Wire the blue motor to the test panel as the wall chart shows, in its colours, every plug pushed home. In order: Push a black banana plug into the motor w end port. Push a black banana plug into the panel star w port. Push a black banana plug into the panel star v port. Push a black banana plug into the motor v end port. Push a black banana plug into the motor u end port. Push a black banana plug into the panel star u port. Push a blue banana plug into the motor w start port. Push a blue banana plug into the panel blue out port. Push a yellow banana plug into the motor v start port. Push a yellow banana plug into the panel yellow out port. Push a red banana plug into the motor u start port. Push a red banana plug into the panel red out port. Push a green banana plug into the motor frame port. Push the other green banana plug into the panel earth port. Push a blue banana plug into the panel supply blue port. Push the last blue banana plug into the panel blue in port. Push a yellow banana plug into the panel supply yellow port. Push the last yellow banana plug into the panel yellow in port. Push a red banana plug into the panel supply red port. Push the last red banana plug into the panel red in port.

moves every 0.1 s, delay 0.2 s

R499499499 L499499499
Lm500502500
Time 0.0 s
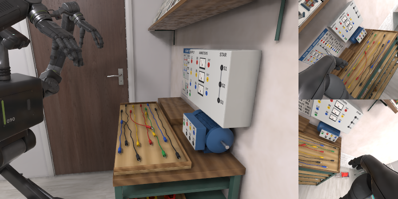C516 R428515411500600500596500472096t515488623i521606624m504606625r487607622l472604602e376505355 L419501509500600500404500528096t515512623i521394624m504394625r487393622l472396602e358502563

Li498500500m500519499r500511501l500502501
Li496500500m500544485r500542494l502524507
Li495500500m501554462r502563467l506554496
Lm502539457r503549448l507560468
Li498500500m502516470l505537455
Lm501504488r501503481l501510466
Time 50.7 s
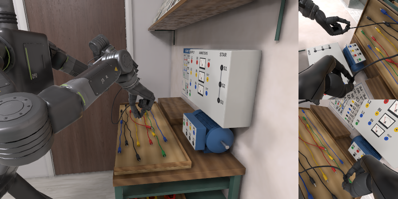C516 R493563403493599509580500560001t515536624i516559625m507545563r490543556l478542551e441534314 L484543459560567544457481588001t513465625i516442626m507456566r490458559l478459553e429555514

R542508466496498484500 L514545470488505508500t502490497i502510496m500499499r500500499
R546507473496498484500 L518544472487505504500t502489497i502511496m500499498r500499498l500500499
R550506480495498484500 L522544473487506500500t502487496i502512496l500500498
R551505486495498483500 L527542476487507495500t503486496i502513496m500500498r500499498
R550504492495498483500 L531540479488507492500l500499499
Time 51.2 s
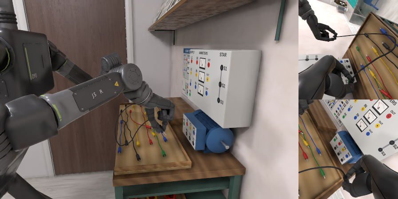C516 R515568385521598502575483564001t515536624i516559625m507545563r490543556l478542551e437534310 L492567443551582525465494593001t513465625i516443626m507455565r490458558l478459553e422566507

R544503497495498484500e512506514 L535536484489507490500
R538501501495499485500e513505515 L539533487490508489500
R532500503495499488500 L539528492490509490500
R527499504496499491500 L536521496491510493500
R521498504 L533514501492508495500
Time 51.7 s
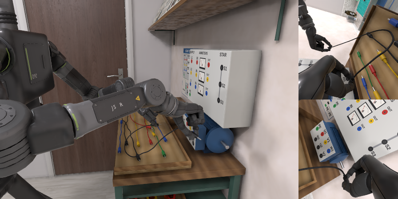C516 R539570381545589495567470568001t515536624i516559625m507545563r490543556l478542551e442537317 L509587433563578503478515596001t513465625i517443626m507455563r490457557l478458551e419570504

R512498503499500497500 L532510504494505496500e517488494
R505499502 L529507504496503497500
L525504503
L519501502t502489497i501511496m500500499r500500499
R498498501 L513499502t502492498i500507497
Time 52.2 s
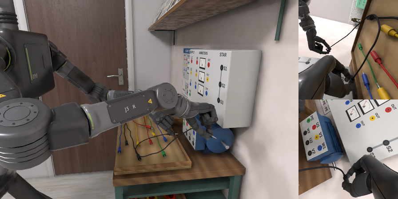C516 R547570382551586493564467570001t515536624i516559625m507545563r490543556l478542551e445538321 L526594432567573488489526596001t513465625i517443626m507455563r490457557l478458551e427564501

L507498502500500500500t502493498i500506498m500500501r500501501l501501501
Li501506498m500500503r500501502l501501502
Lr500501502
Li501507498m499501502r500500502
hold
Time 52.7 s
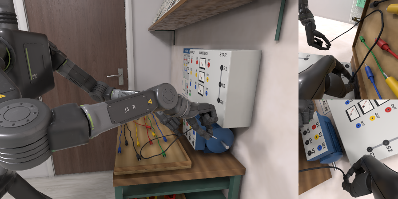C516 R547570382551586493564467570001t515536624i516559625m507545563r490543556l478542551e445538321 L531594433567573488489526596001t513465625i516442626m507455565r490458558l479459552e430562499

hold
hold
R499498502 L499499502
R499498503 L499499503
hold
hold
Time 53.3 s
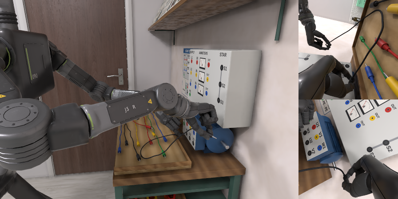C516 R547570382551586493564467569001t515536624i516559625m507545563r490543556l478542551e445538321 L531594433567573488489526596001t513465625i516442626m506456566r490458559l479459553e430562499

hold
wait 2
L501498501500499499500
L503498501
L504498501
L505498501
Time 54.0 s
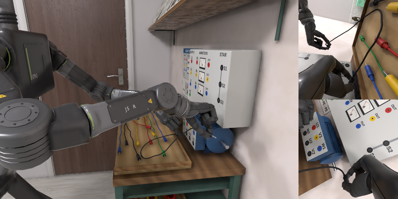C516 R547569382551586493564467569001t515536624i516559625m507545563r490543556l478542551e446538321 L532594433568572489488526596001t513465625i516442626m506456566r490458559l479459553e430562499

L505498501
L505499501
L503498501
L503498502t500492498i501508498m500500501l500501501
Lt500491498i502509497m500499500
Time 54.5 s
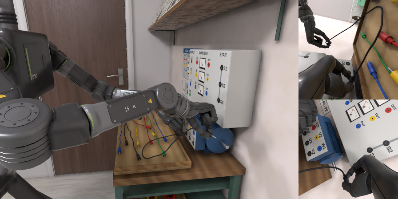C516 R547569382551586493564467569001t515536624i516559625m507545563r490543556l478542551e445538321 L534594433568573489488526596001t514465625i516442626m506456566r490458559l479459553e432561497

Lt500490497i502510496m500499499r500500499l500500499
Lt500489496i502511496m500499498r499500498
Lt500487496i501512496m500500497r499499497l500499498
Lt501486496
Li502513496l500499499
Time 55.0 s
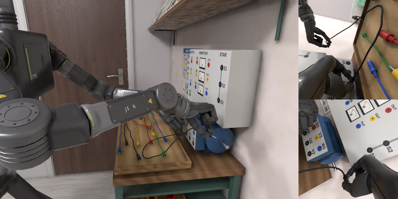C516 R547570382551586493564467569001t515536624i516559625m507545563r490543556l478542551e446538321 L535594434568573489488526596001t513465625i516443626m506455565r490458557l478459552e432561497

hold
Lt501487496i502513495
hold
hold
hold
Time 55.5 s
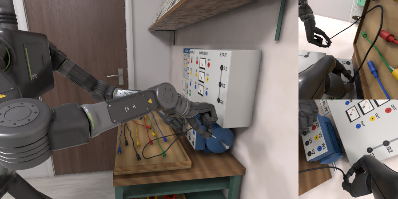C516 R547569382551586493564467569001t515536624i516559625m507545563r490543556l478542551e446538321 L535594434568572489488526596001t513465625i516444626m506455563r489457556l478458551e432561497

hold
L499499501t501490497i502509497
L498500501t500497499i500503499
L496501500t500501500i500499500
L495501500500500499500t500501500
L496501500t501502500i500499500
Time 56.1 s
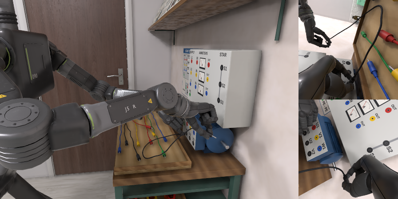C516 R547570382551586493564467569001t515536624i516559625m507545563r490543556l478542551e446538321 L534594434568572489488526596002t513466625i516442626m506455563r489457556l478458551e432561497

Lt501502500i500498500
Lt501504500i499495500m500500502r500501501l500501501
Lt502494500i500504500m500501511r501503510l501503508
Lt502492500i501506500
Li501508499r500501507l501501506
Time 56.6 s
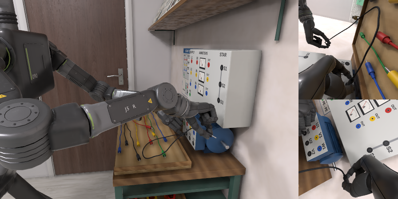C516 R547569382551586493564467569001t515536624i516559625m507545563r490543556l478542551e445538321 L534595433569572489488526596006t514469625i515439626m506456567r490459559l478460554e431562497

Lt501491497i501510497
Lt503477490i504524489m500500498r500499498l500499498
Lt505464482i508535480m500500497r500500497l501500497
Lt506460479i508538477m500500497r500500497l501500497
L501498502t506461479m500500497r500500497l501499498
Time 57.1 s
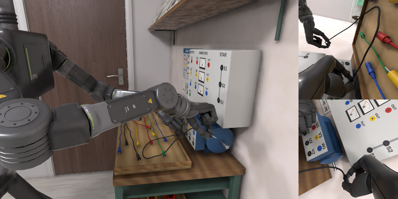C516 R547570382551586493564467569001t515536624i516559625m507545563r490543556l478542551e445538321 L534595433569572489488526596000t514465625i517444626m506456572r490459564l479461558e431562497

L505498504m500500497r500500497l501500498
L508497505m500500497r500500497l500500498
L510497507
Rt501511497i502488496 L512498508m500500497r500500497l500500498
L513498508
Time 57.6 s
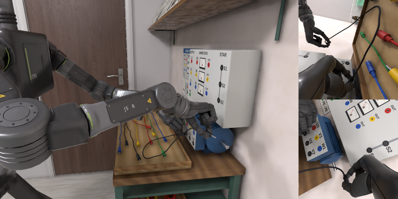C516 R547569382551586493564467569001t515536624i516559625m507545563r490543556l478542551e445538321 L535595434568572488489526596000t515463624i516443626m506456568r490460560l479460554e432561496

Lt505463481m500500497r500499498l500499498
L508499506
L504499502t505463480m500499498r500499499l500499499
R501500502 L499500500
L499500499m500499498r499499499l500499499
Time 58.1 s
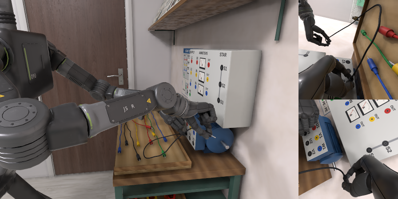C516 R547569382551585493564467569001t515536625i516559625m507545563r490543556l478542551e446538321 L536595434568572488489526596000t515463624i517442626m506456564r490459557l479459552e433560495

hold
hold
Lr500499499
hold
hold
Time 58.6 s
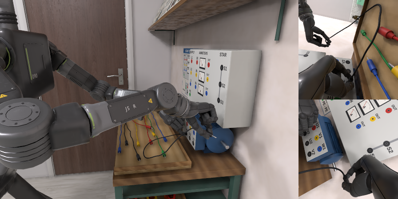C516 R547569383551586493564467570001t515536625i516559625m507545563r490543556l478542551e446538321 L536595434568572489488526596000t514463624i516443626m506455562r490458556l478458551e432561496

L500499501t503480492i504521491
Lt500499500i500501500
L499499502500500500500t500501500i500499500
L497497502t500501500i500498500
L493493503t500501499i500498499
L488489503t500502499i500498499
L484487503t501506500i500494499m500501504r500502504l500501503
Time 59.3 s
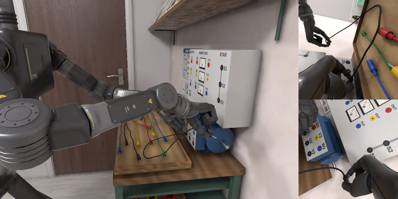C516 R547570382551586493564467569001t515536625i516559625m507545563r490543556l478542551e446538321 L535594434568572489488526596003t514466624i516439626m506455562r490457556l478458551e432561497

L481487501500499500500t501505501i500496500r500501504
R495498500499498499500 L480487500502497499500m500501508r500502504l501502506
R492498500499495498500 L480485498504495497500i499500500m500500505r500501505
R484496500498490497500 L480482498507491494500m500500503l500500503
R477493501497486496500 L481479499509488492500m500500502r500499503l500500502
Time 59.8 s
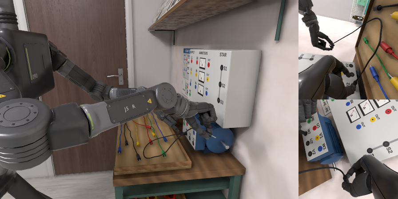C516 R546569383552585494562467572001t515536625i516559625m507545563r490543556l478542551e445537320 L526588434570571493485523596010t515471625i516435626m506456570r490460562l479461557e426564503

R473487504497484495500 L485474501509485491500i500501500m500500502r500500502l500500502
R473481508497483495500 L490472502510484491500m500500502r500500502
R479475512496482494500 L497472504510484491500m500500502e498508478
R486471515496482495500 L503473505510484491500m500500502e506499484
R496470517496482495500 L508474506511485491500m500500502e511495483
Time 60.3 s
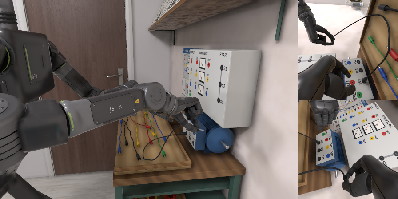C516 R535562385560580505537467587001t515536625i516559625m507545563r490543556l478542551e440531311 L521576435577560522465512593010t515471625i515435626m507457572r490460566l478461559e420571496

R503471518496482495500 L512475506511485491500e511495478
R512473518496482495500 L516479505511485491500e512496473
R518476515496482495500 L520482505510484490500e513494473
R522482512497483495500 L523488505510485491500e513492473
R522487509498486495500 L524491504510485491500e516486476
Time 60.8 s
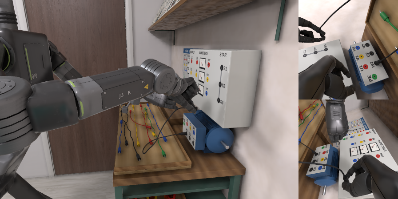C516 R538549393563575518506472596001t515536625i516559625m507545563r490543556l478542551e446526316 L528564439575541551443503582010t515471625i515436626m507457574r490460566l478461559e426569486

R520493507498491497500 L521497503510485491500e518482481
R517496505499495498500 L518499502510486491500e518480484
R513498503 L513501502508489493500e514483487
R508498502 L508500501506493495500e511487490
R503498501 L503500501503496497500
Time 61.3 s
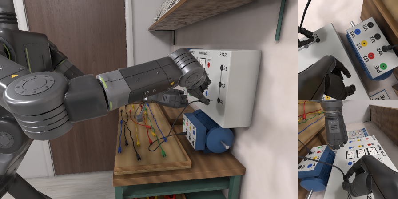C516 R548546397563573526490474596001t515536625i516559625m507545563r490543556l478542551e454527328 L538562441564521574424500565010t515471625i515436626m507457574r490460566l478461559e434561476

L500499501
hold
hold
R499499501
hold
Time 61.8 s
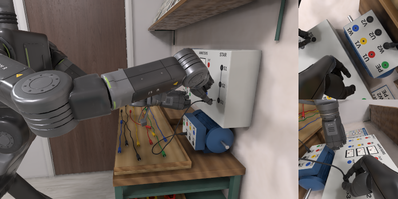C516 R549546397563573526490474596001t515536625i516559625m507545563r490543556l478542551e455526329 L539562441562517577422500563010t515471625i515436626m507457574r490460566l478461559e436559475

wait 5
R500498501
R501498501499499500500
R503498502
R504499502500499500500
R505499502
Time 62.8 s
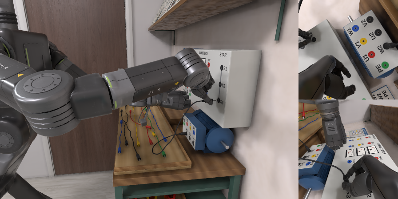C516 R550546397563573526490474596001t515536625i516559625m507545563r490543556l478542551e456526330 L539562441562517577422500563010t515471625i515436626m507457574r490460566l478461559e436559475

R505499502
R505499502
R505499502
R504498501
R503498501
